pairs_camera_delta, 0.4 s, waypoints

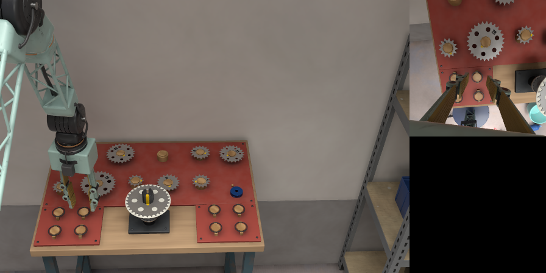R -386 205 1710, -2 76 65, 99 12 -11, 57. Base. Camera 1343, 3 -76 -65

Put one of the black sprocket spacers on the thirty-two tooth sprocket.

position x=-1 y=+21 z=+18 rotation rx=+0.3 ry=-0.5 rz=+0.5
